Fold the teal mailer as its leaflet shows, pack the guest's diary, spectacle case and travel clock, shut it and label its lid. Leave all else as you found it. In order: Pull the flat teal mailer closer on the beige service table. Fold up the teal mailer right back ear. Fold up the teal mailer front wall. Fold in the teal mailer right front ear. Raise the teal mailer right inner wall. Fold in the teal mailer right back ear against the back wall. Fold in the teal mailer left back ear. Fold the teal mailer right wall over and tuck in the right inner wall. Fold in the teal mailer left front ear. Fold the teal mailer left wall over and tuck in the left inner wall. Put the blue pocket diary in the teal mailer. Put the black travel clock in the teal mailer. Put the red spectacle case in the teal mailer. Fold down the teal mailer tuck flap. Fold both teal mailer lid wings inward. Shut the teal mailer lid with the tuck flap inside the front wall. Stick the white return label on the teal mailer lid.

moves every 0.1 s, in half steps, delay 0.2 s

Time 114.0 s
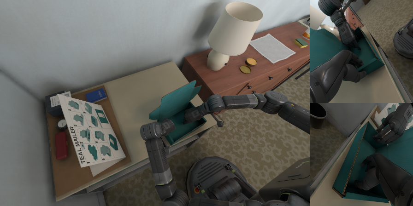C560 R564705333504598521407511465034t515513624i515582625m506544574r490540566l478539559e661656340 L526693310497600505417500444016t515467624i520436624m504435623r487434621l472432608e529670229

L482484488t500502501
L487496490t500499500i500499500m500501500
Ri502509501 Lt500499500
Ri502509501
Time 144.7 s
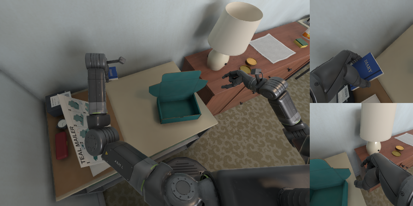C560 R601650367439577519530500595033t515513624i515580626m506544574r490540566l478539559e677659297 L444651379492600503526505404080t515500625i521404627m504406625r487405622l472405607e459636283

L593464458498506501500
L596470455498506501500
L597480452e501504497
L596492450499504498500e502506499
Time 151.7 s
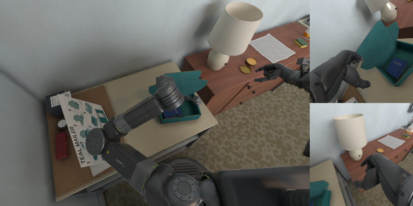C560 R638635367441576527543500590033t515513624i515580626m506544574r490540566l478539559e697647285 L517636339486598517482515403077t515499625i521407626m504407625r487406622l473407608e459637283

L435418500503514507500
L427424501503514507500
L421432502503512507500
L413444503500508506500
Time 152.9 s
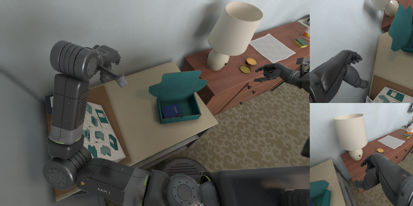C560 R637635367442576527543500590033t515513624i515580626m506544574r490540566l478539559e697647285 L462604340478595522462512408078t515499625i521407626m504407625r487406622l473407608e444617260

L405528478496490500500
L410534474496490500500
L414540468494488500500
L420544463493486499500
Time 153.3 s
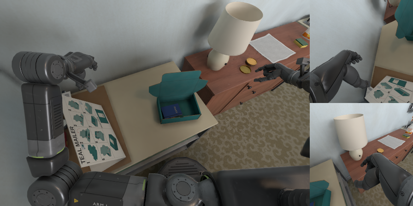C560 R637635367442576527543500590033t515513624i515580626m506544574r490540566l478539559e697647285 L440610336476596518467509406078t515499625i521407626m504407625r487406622l473407608e442614248

L426548455494484496500
L443540460495486498500
L471520477497492499500
hold
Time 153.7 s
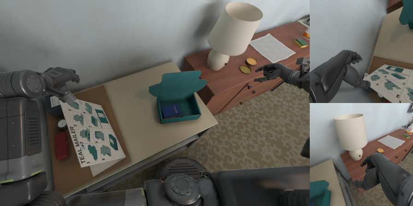C560 R637635367442576528543500590033t515513624i515580626m506544574r490540566l478539559e697647285 L422620327477597510478505403078t515499625i521407626m504407625r487406622l473407608e443601231

hold
hold
hold
hold
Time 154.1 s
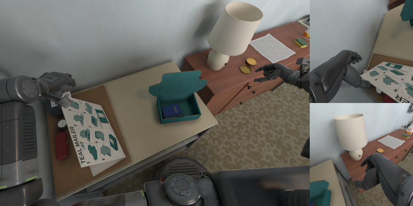C560 R637635367442576528543500590033t515513624i515580626m506544574r490540566l478539559e697647285 L420622325477597509479504402078t515499625i521407626m504407625r487406622l473407608e443599227

R503500503 L505498502
hold
hold
L503498501
hold
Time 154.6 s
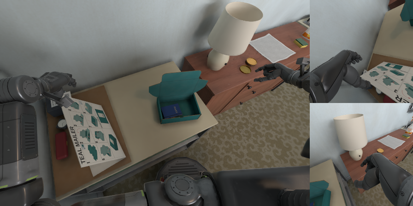C560 R637635367442576528543500590033t515513624i515580626m506544574r490540566l478539559e697647285 L420622326477597509479504402078t515499625i521407626m504407625r487406622l473407608e443599228

L503498501 B500501501
B498508510
R500500500 B493520526
B488532542
B487537547
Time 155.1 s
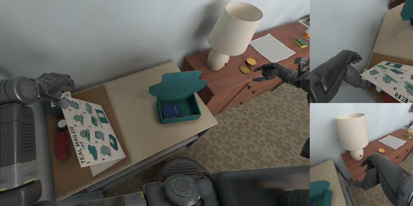C560 R634636368441576526541501591033t515513624i515580626m506544574r490540566l478539559e695647286 L418621322476597508481504402078t515499625i521407626m504407625r487406622l473407608e442599226

B489532540
B494520524
hold
hold
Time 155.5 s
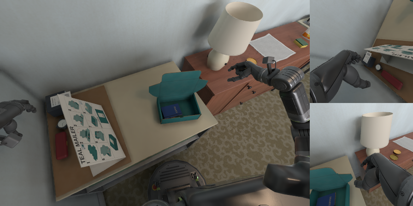C560 R599634366439577519529500596033t515513624i515580626m506544574r490540566l478539559e674647294 L391623293476597506494505400078t515499625i521407626m504407625r487406622l473407608e431599202

hold
hold
hold
hold
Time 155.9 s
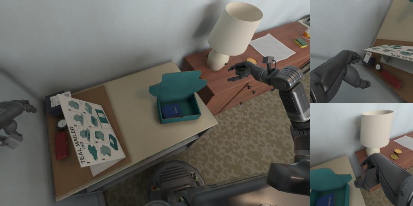C560 R603636368438576518529501596033t515513624i515580626m506544574r490540566l478539559e673647294 L395621295475597505494504400078t515499625i521407626m504407625r487406622l473407608e430599200

hold
hold
hold
hold
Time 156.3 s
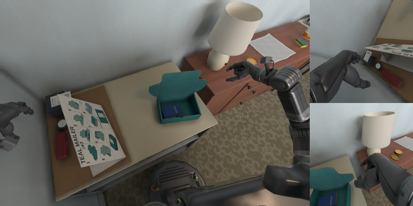C560 R600635367438577519529500596033t515513624i515580626m506544574r490540566l478539559e672647295 L392622293476597506494504400078t515499625i521407626m504407625r487406622l473407608e430599200

R500504500 L500504500
R498518501e493526505 L498520501e499520503
R499538503e490550508 L501536502e500540504
R501550502e490562508 L503548503e500546504
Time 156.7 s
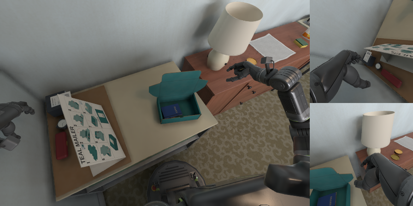C560 R601636367438576519529500596033t515513624i515580626m506544574r490540566l478539559e672648295 L393623294476597506494504400078t515499625i521407626m504407625r487406622l473407608e430599200

R503548503500500500500e491560506 L501546504e502540499
R503546501e493556505 L503544501e502538499
R502536499e493548509 L504534499e503538501
R502516499e494534513 L503516497e501530502
